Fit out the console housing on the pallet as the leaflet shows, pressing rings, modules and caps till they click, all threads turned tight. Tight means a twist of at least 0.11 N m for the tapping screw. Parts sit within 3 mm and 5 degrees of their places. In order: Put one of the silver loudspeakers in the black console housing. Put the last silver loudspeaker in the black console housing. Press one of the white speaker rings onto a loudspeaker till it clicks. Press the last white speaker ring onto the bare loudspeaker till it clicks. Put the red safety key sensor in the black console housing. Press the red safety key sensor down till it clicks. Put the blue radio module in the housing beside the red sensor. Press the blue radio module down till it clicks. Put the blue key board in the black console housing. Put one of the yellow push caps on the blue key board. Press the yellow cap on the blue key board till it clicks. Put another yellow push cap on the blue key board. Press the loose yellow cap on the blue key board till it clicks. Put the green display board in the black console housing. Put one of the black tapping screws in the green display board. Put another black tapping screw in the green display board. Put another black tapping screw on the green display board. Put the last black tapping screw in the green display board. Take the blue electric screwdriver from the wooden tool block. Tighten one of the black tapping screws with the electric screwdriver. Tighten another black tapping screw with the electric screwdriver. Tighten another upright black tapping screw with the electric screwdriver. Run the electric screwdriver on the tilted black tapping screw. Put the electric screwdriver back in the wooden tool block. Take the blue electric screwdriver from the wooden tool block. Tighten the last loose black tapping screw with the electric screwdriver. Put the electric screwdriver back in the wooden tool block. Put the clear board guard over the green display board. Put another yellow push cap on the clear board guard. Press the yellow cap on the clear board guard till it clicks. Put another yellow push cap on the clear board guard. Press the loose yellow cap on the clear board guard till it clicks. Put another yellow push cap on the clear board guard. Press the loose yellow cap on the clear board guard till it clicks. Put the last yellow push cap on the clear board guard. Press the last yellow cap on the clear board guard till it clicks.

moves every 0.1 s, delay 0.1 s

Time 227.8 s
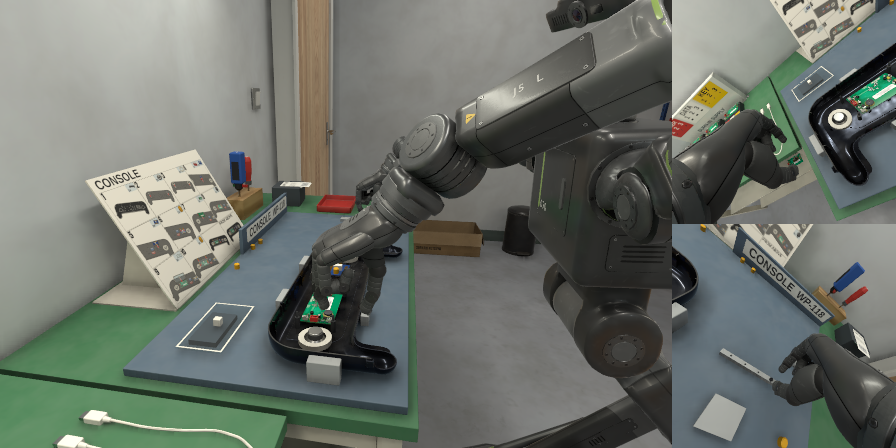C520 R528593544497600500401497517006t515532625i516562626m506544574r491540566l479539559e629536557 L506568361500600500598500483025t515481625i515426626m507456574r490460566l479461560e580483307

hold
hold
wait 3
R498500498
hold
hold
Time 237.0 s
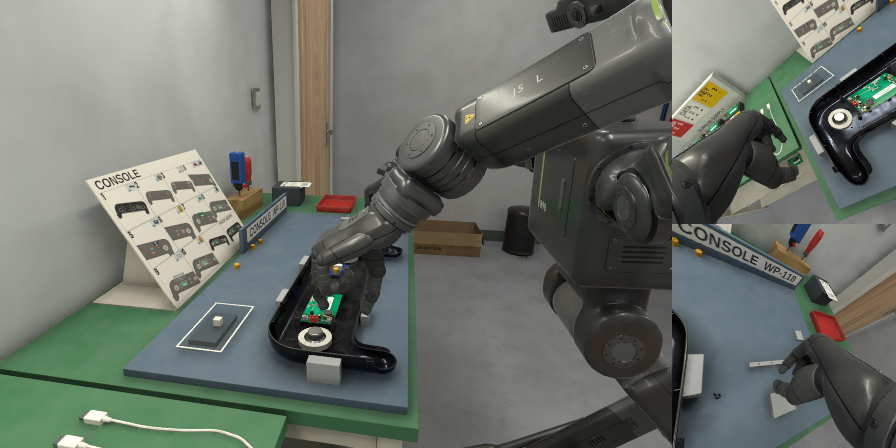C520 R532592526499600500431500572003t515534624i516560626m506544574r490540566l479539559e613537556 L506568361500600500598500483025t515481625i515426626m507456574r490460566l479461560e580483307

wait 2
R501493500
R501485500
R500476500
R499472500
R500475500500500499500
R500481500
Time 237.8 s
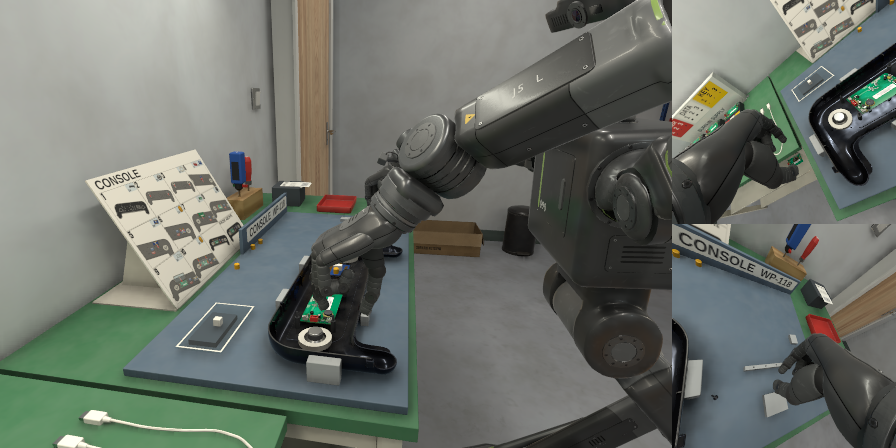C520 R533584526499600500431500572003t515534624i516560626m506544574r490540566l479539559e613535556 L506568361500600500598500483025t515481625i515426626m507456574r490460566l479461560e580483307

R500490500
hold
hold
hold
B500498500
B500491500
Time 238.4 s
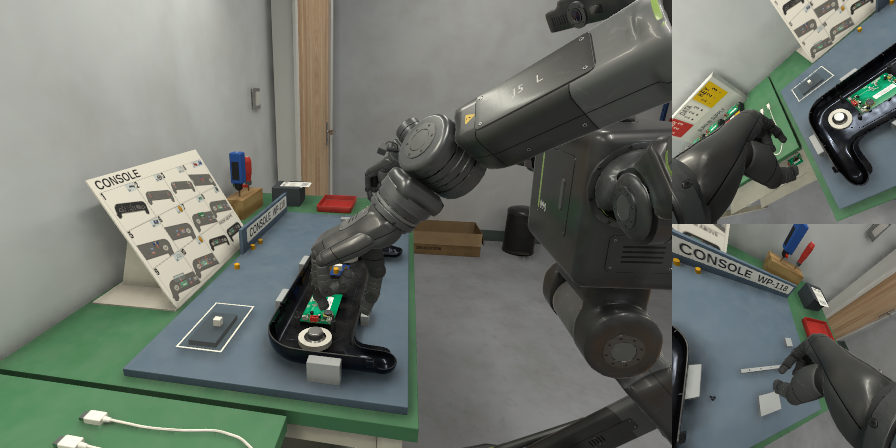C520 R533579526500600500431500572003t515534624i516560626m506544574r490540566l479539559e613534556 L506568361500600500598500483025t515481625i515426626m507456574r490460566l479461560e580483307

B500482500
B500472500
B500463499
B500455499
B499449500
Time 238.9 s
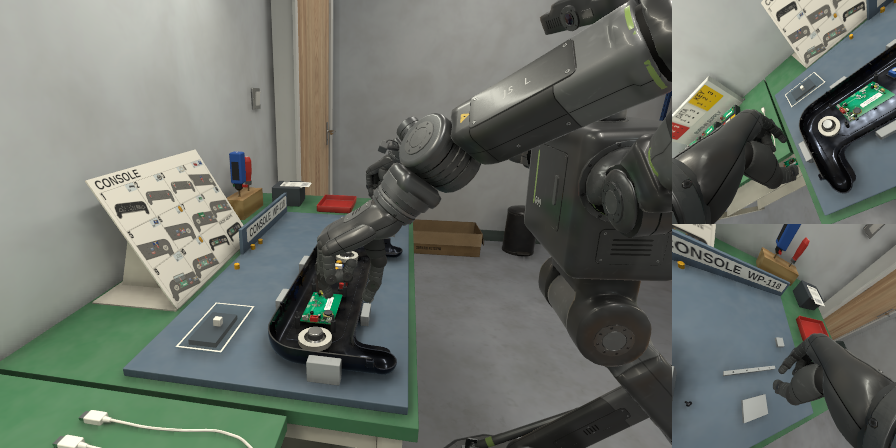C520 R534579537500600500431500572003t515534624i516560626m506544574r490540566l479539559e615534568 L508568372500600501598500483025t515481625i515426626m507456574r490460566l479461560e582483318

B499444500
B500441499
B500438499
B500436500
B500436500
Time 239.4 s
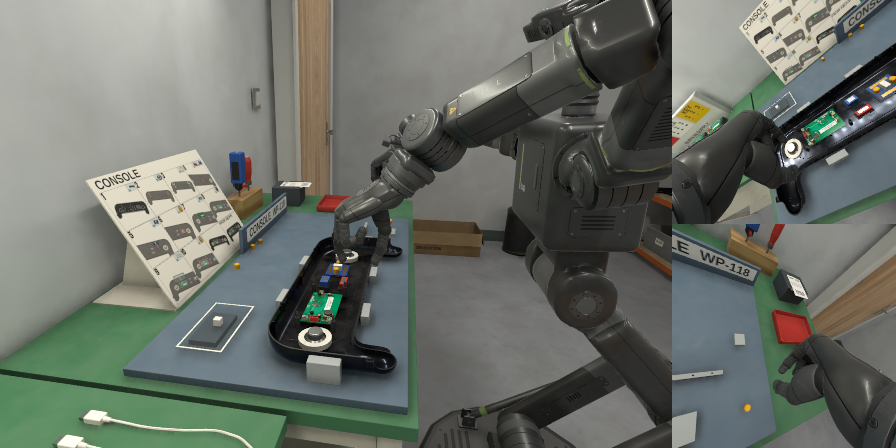C520 R540579567500600500431500573003t515534624i516560626m506544574r490540566l479539559e621534598 L513568402500600500598500482025t515481625i515426626m507456574r490460566l479461560e587483348

B500440499
B499443499
B500448500
B500454500
B500461500
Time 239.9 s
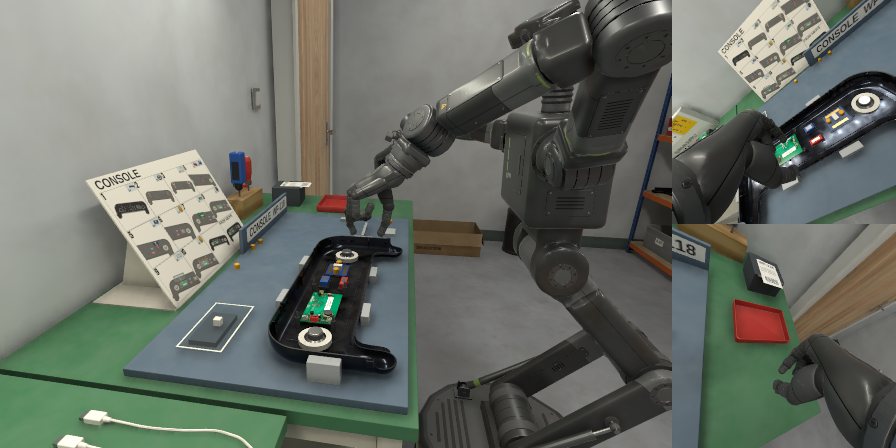C520 R546579600500600499431500573003t515534624i516560626m506544574r490540566l479539559e627534629 L519568435500600500598500482025t515481625i515426626m507456574r490460566l479461560e593483380

B500469500
B500479500
B500489499
hold
hold
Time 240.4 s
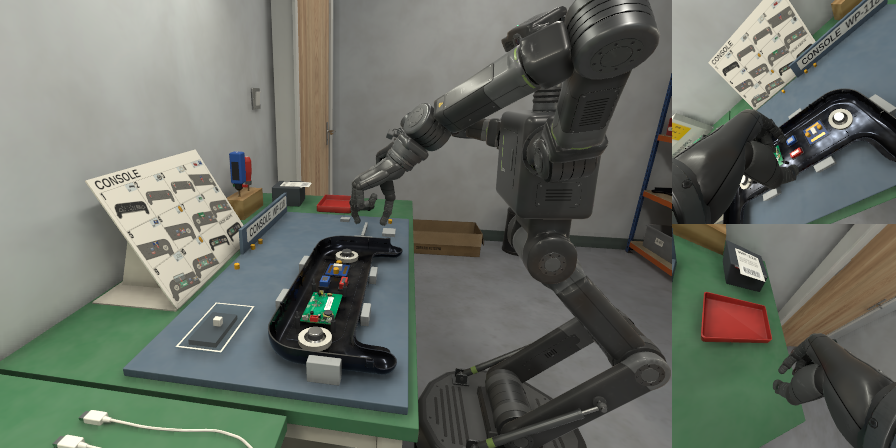C520 R549579615500600499431500573003t515534624i516560626m506544574r490540566l479539559e629534644 L522568450500600500598500482025t515481625i515426626m507456574r490460566l479461560e595483395

hold
hold
hold
hold
hold
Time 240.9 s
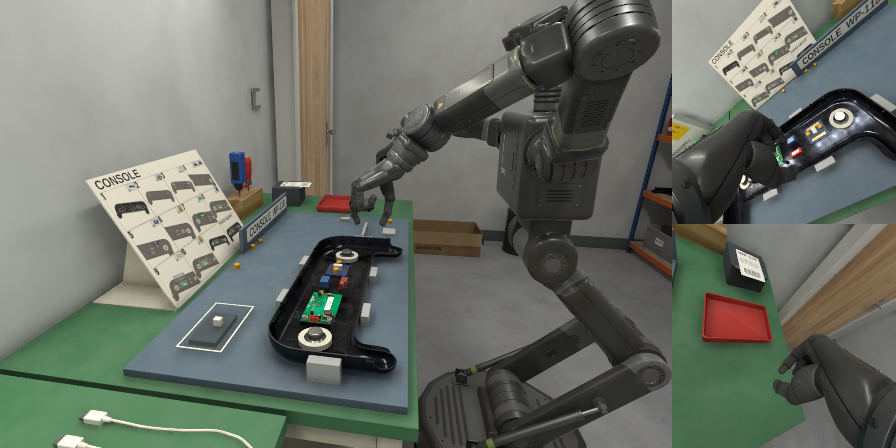C520 R549579614500600500431500573003t515534624i516560626m506544574r490540566l479539559e629534644 L521568449500600500598500482025t515481625i515426626m507456574r490460566l479461560e595483395

hold
hold
Rt500496501i499506501
Rt499483503i498520503
Rt500467502i499535501
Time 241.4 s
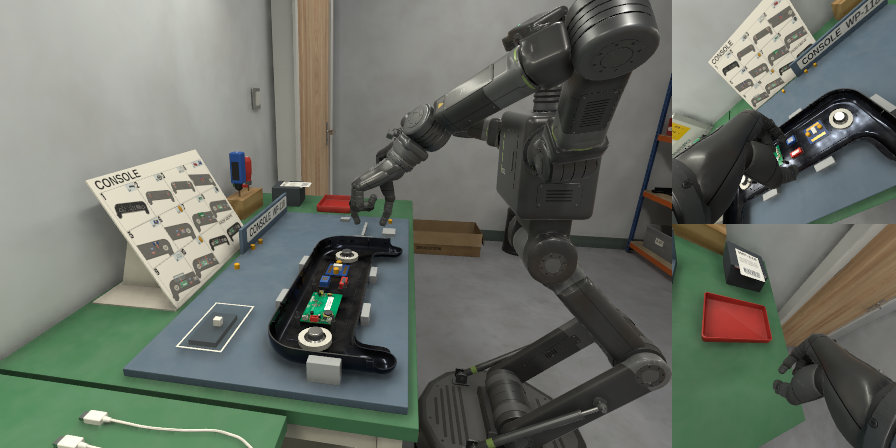C520 R549579614500600500431500573005t515533625i516561626m506544574r490540566l479539559e629534644 L521568449500600500598500482025t515481625i515426626m507456574r490460566l479461560e595483395

Rt500462498i500537497
Rt501471495i501525495
Rt500485496
hold
hold
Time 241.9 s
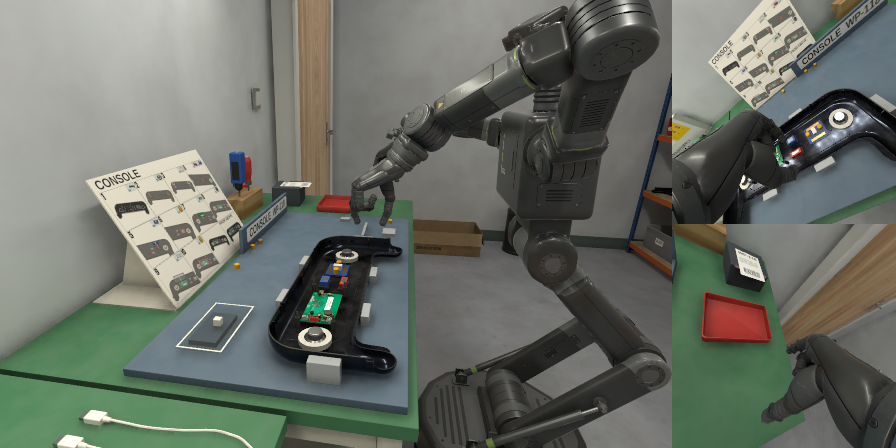C520 R549579614500600500431500573070t515490623i515605624m506544574r490540566l479539559e629534644 L521568449500600500598500482025t515481625i515426626m507456574r490460566l479461560e595483395

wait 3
R499499493501496500500t500509502i500491502
R497499486501491500500t500514502i500485502
R497499479502486501500t500515499i500484496
R498500477503483501500t500511494i500488491
R498500475503481502500t500510488i500489485
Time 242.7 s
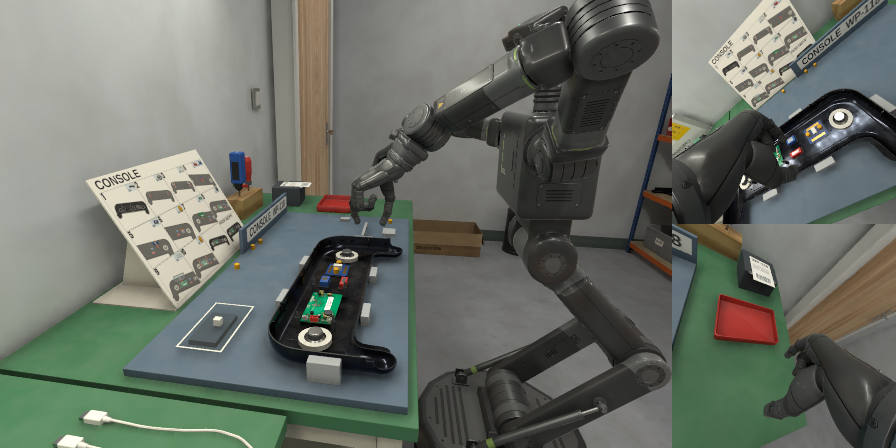C520 R548579610500600501424499565051t515501624i515590625m506544574r490540566l479539559e628534644 L521568449500600500598500482025t515481625i515426626m507456574r490460566l479461560e595483395

R498499475503480502500t501511485i501489487
R498499475504480503500t501510488i501489492
R498499475504480503500t502512493i502490497
R498500475503481503500t501510497i501490499
R497500475503481503500t501511499i501489500
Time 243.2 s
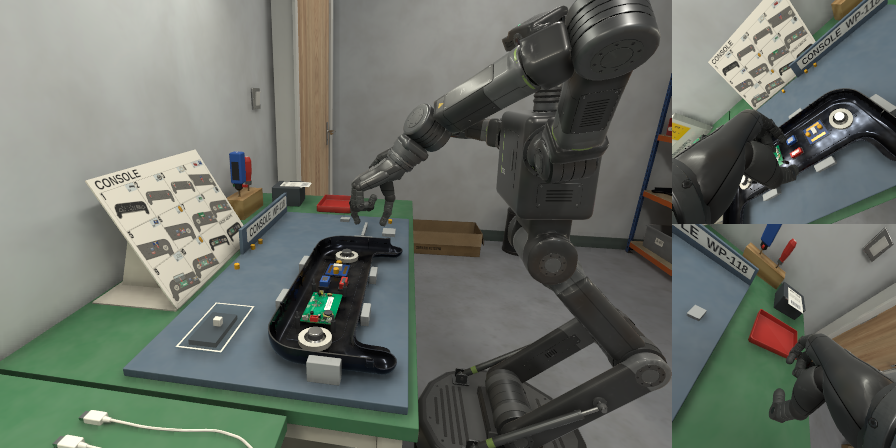C520 R547579597494600507407492535024t516519607i517572608m506544574r490540566l479539559e627535643 L521568449500600500598500482025t515481625i515426626m507456574r490460566l479461560e595483395

R496500474503480503500i501495500
R496499474504480503500t501505500i501495500
R496499475504480503500t500505500
R497499475503480503500t499494500i500498500
R497500475503480503500t500498500
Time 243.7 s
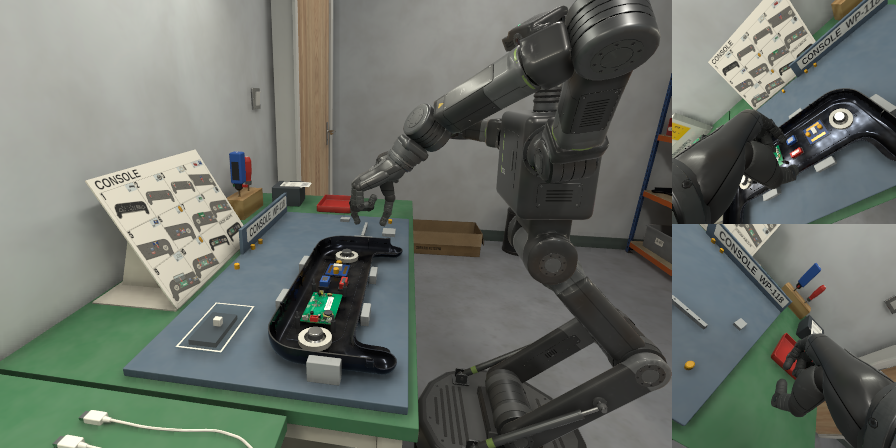C520 R544579585486599510401486501007t518531606i518561608m506544574r490540566l479539559e624535643 L521568449500600500598500482025t515481625i515426626m507456574r490460566l479461560e595483395

R497500475503480503500t501502500e492497498
R496500475503481503500t501504500
R496499475503480503500t500504500
R496499474504480503500t500499500i500499500
R497500475504480503500t500501500i500499500
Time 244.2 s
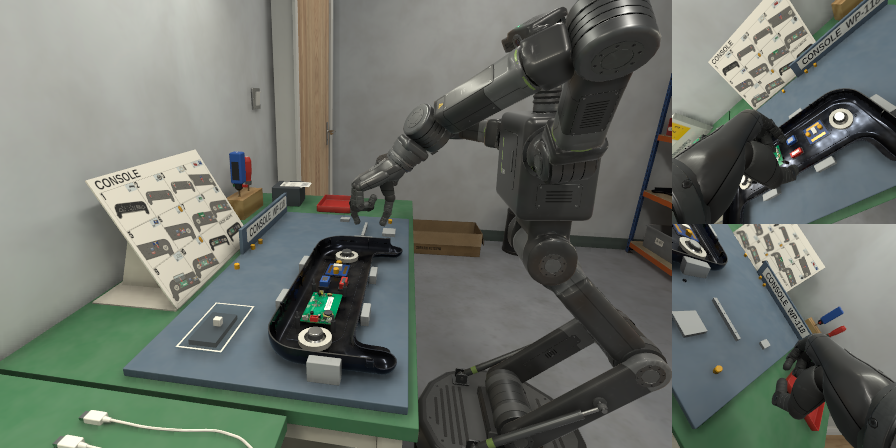C520 R542579572478597510407482467006t518532607i518561608m507544574r490540566l479539559e619535642 L521568449500600500598500482025t515481625i515426626m507456574r490460566l479461560e595483395

R497499475503480503500t500500499
R496499476503481503500m500500499r500500499l500500499
R496499475503481503500t500501500i500501500m500500501r499500500l501500500
R496500475504480503500
R497500476504480503500r500500501l500500501
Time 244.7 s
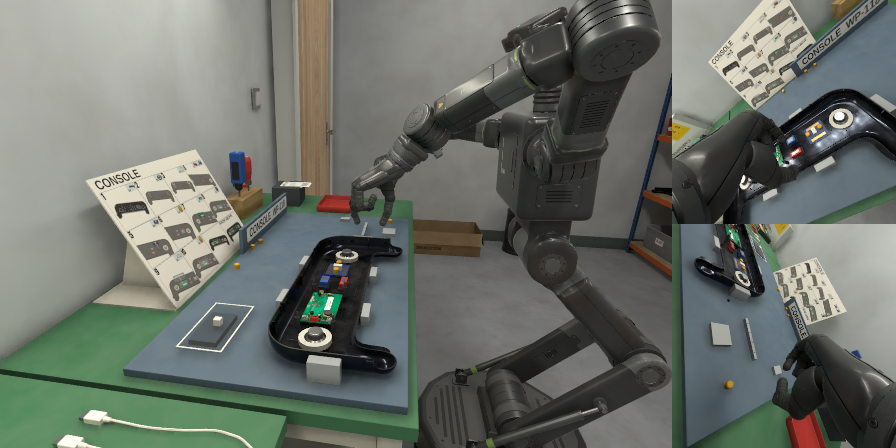C520 R540579559470595507425481437005t518532606i518560608m507544573r490540565l479539559e612535639 L521568449500600500598500482025t515481625i515426626m507456574r490460566l479461560e595483395

R497500476503480503500
R497499476503480502500
R496499475503480502500e480482489
R497499477503482503500e480456485
R498499480503485503500e482434479
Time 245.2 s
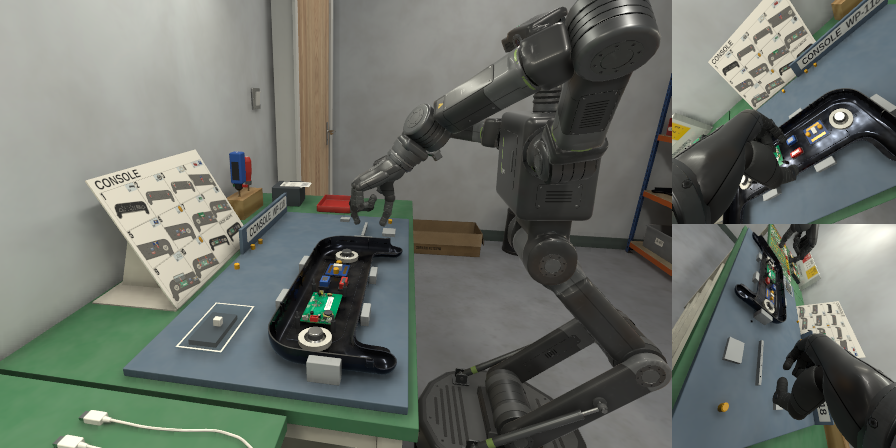C520 R538579546465594502452484414005t518533606i518561608m507544575r490540566l478539560e603532635 L521568449500600500598500482025t515481625i515426626m507456574r490460566l479461560e595483395

R498500482503486502500e482423469
R498501480503484502500e480416451
R497499480503483502500e481414434
R496499484503485502500e485433434
R496498487502488502500e490463454
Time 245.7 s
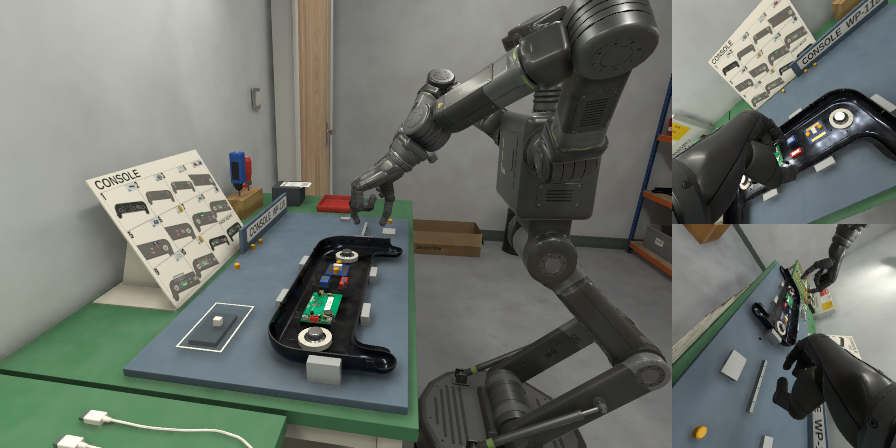C520 R536580535461592496479487403005t518533606i518561608m507544575r490540566l478539560e593494616 L521568449500600500598500482025t515481625i515426626m507456574r490460566l479461560e595483395

R499500487502488501500i500499500e491485472
R499499485502486502500e490493478
R498500481503483502500e487495475
R497500477503481503500
R497500475504480503500
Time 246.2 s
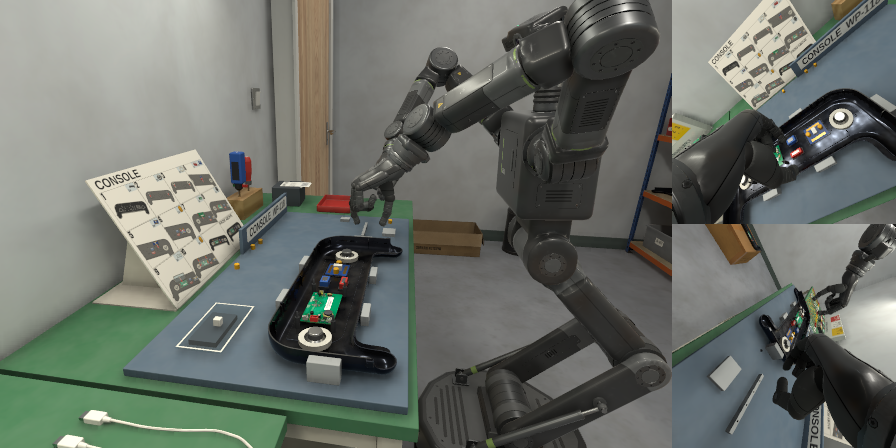C520 R534579528459591490503491400004t518533606i518560608m507544575r490540566l478539560e588483598 L521568449500600500598500482025t515481625i515426626m507456574r490460566l479461560e595483395

R496501475503480503500
R496502476503480503500
R496508477502480503500
R496514477502480503500
R496525477501480503500
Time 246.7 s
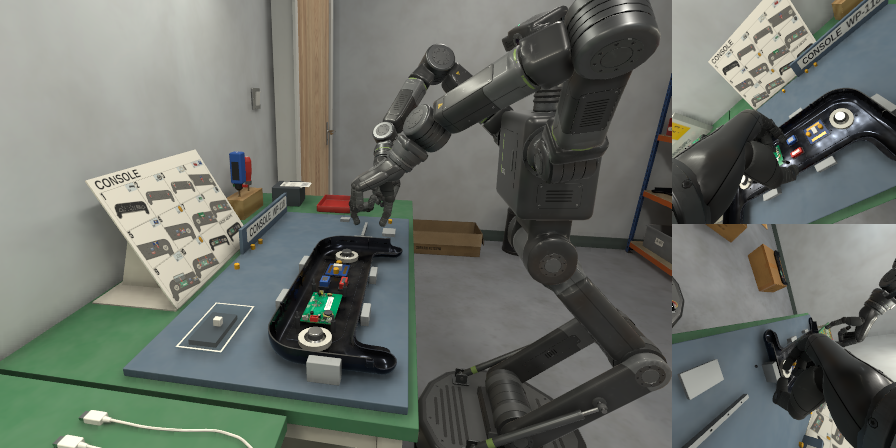C520 R532581514460590481538498407004t518533606i518560608m507544575r490540566l478539560e580484583 L521568449500600500598500482025t515481625i515426626m507456574r490460566l479461560e595483395

R496536478499481503500
R497539483499485502500
R499534490499491502500
R500520497
R502508500
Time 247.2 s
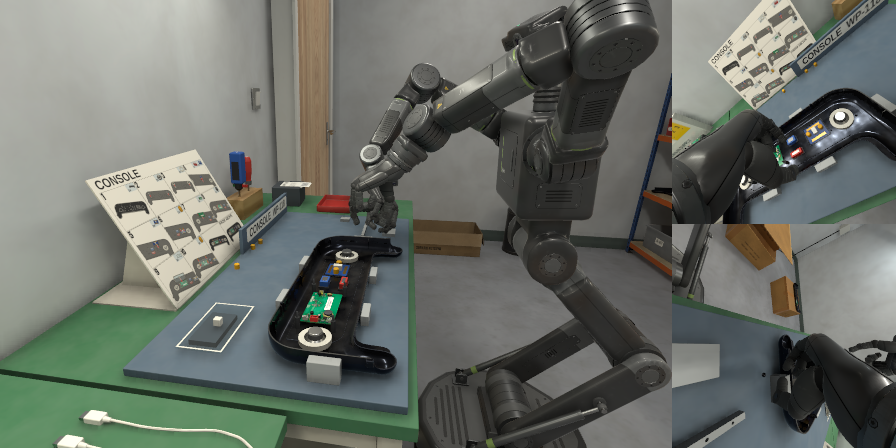C520 R530597504463588471562500422004t518533606i518560608m507544575r490540566l478539560e569499575 L521568449500600500598500482025t515481625i515426626m507456574r490460566l479461560e595483395

R501500501500500500500
hold
hold
hold
hold
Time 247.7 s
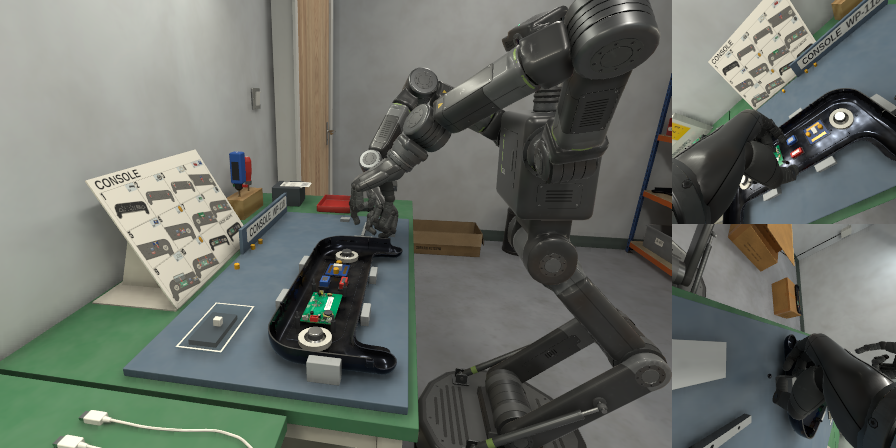C520 R530599504463588470563500422004t518533606i518560608m507544575r490540566l478539560e568501575 L521568449500600500598500482025t515481625i515426626m507456574r490460566l479461560e595483395

hold
hold
R502499501
R502499502
hold
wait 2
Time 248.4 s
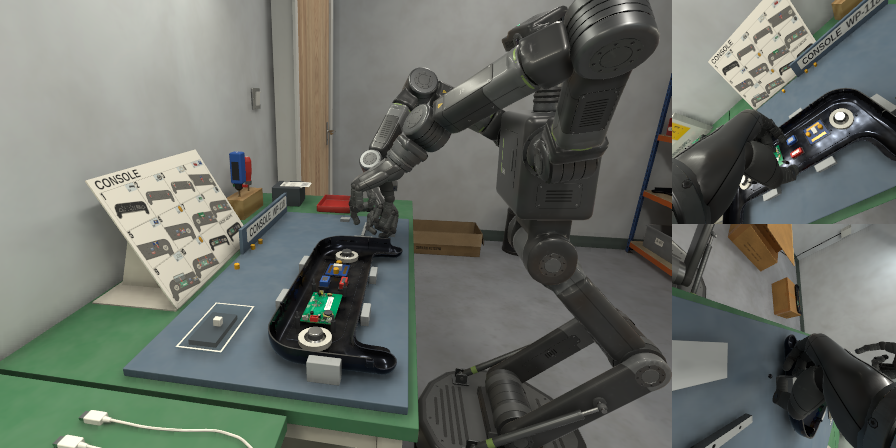C520 R531599505463588470562500422004t518533606i518560608m507544575r490540566l478539560e568500575 L521568449500600500598500482025t515481625i515426626m507456574r490460566l479461560e595483395

R501504500499500502500
R500509500498499503500
R501513501497499503500
R500513501497499503500
R501509501
R500504500
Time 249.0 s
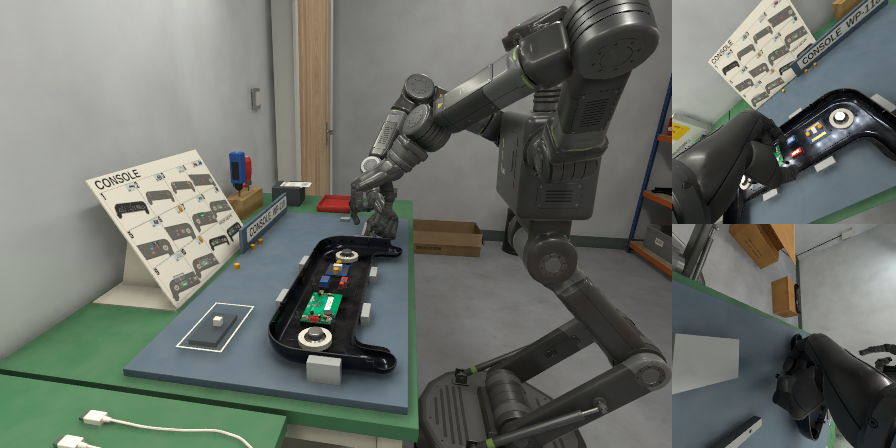C520 R530604504460586467563500423004t518533606i518560608m507544575r490540566l478539560e566506578 L521568449500600500598500482025t515481625i515426626m507456574r490460566l479461560e595483395

R501502500
R501502500
hold
hold
hold
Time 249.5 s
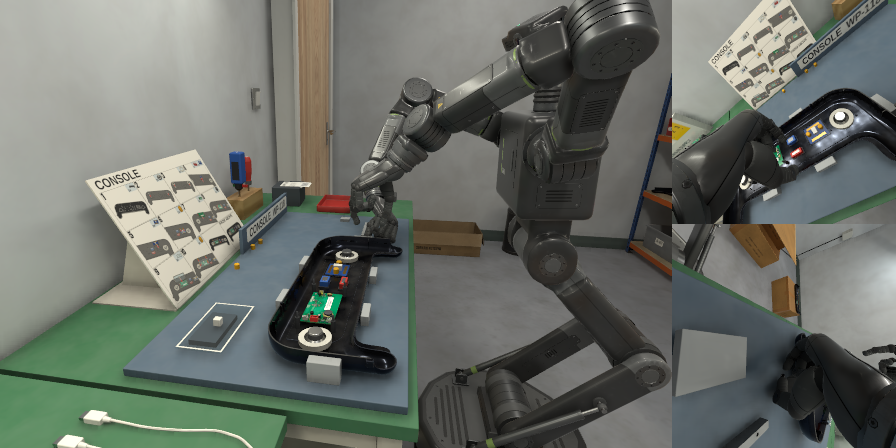C520 R530606504459585467563500423004t518533606i518560608m507544575r490540566l478539560e566508579 L521568449500600500598500482025t515481625i515426626m507456574r490460566l479461560e595483395

Rt500505500i501495500
hold
Ri501495500
Ri500495500
Rt500501500i500495500
Rt500498499i500499499m500500499r500500499l500500499
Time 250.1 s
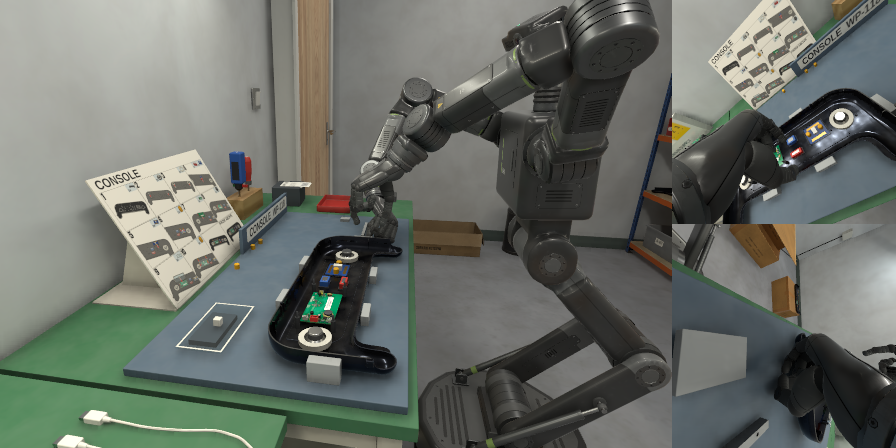C520 R530606504459585467564500423000t518537607i519554609m507544575r490540566l478539560e566508579 L521568449500600500598500482025t515481625i515426626m507456574r490460566l479461560e595483395

R501500501m500500498r500501498l501501498
Rt500502498i500498498m500500497r500500497
Rr500501498l500500498
Rt500503500i500497500m500500498r500500498
Rl500500499
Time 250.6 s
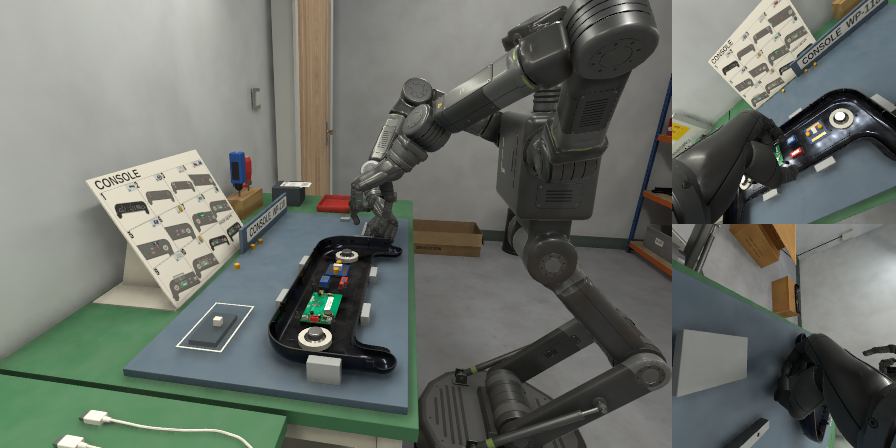C520 R530606504459585467563500423000t518536606i519554607m507544572r490540564l479540558e566508579 L521568449500600500598500482025t515481625i515426626m507456574r490460566l479461560e595483395

hold
hold
R501498501
R501495501
R500492500
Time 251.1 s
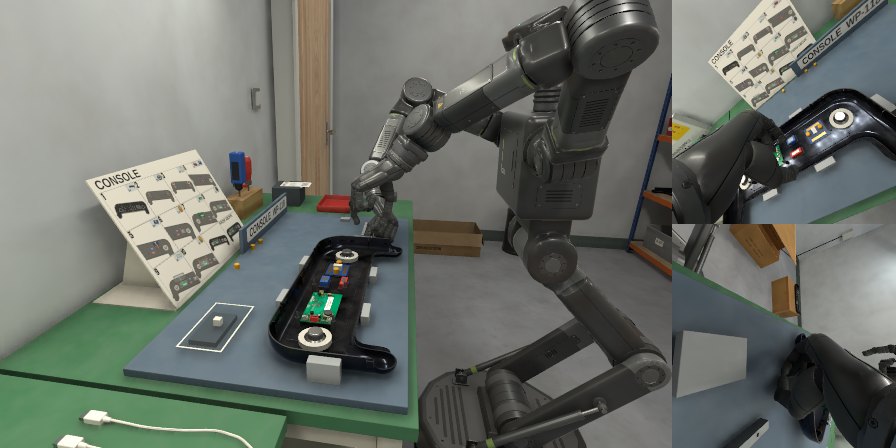C520 R530606504459585467563500423000t517536607i519553609m507544571r490540563l479540557e566508579 L521568449500600500598500482025t515481625i515426626m507456574r490460566l479461560e595483395

R501491500
R501490501
R501491501
R500493501
hold
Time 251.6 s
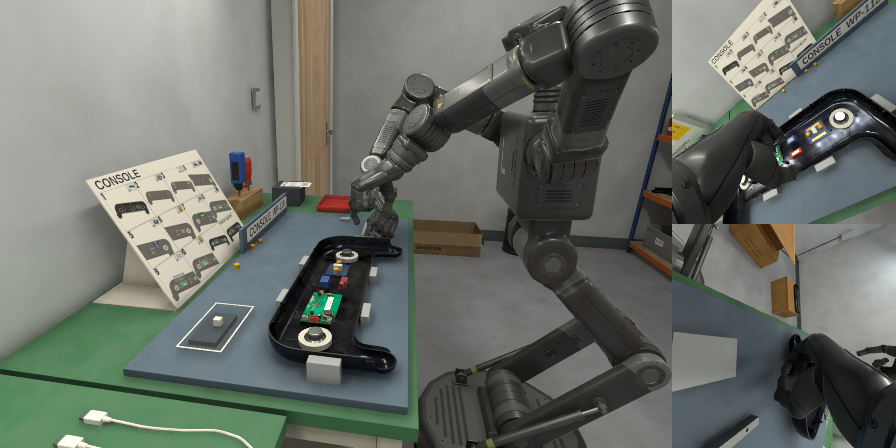C520 R530602504459585467563500423000t517536607i519553609m507544571r490540563l479540557e567504579 L521568449500600500598500482025t515481625i515426626m507456574r490460566l479461560e595483395

hold
hold
hold
R501499502499503498500
R500499503498507495500
R499498504496511492500e500507512
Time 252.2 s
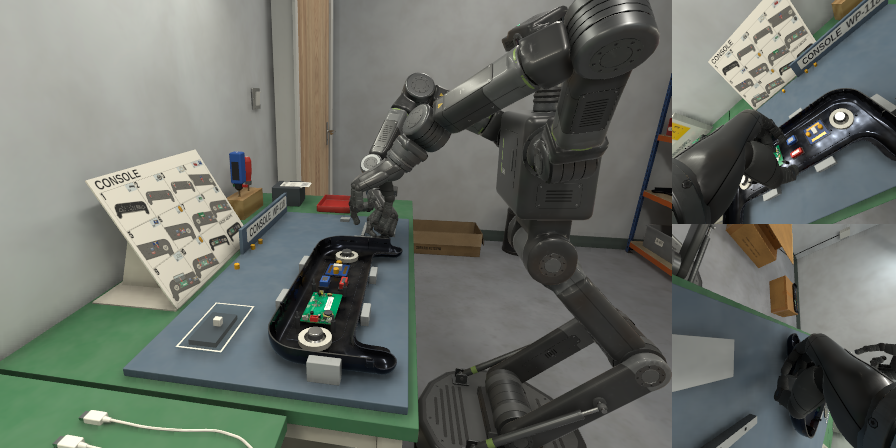C520 R530601504460586467561498421000t517536607i519553609m507544571r490540563l479540557e567504579 L521568449500600500598500482025t515481625i515426626m507456574r490460566l479461560e595483395

R498498505495514490500e501508516
R498498506495515489500e501508515
R498498506495515489500e502505513
R499498506495516489500e502505512
R499498506495516489500e502506513
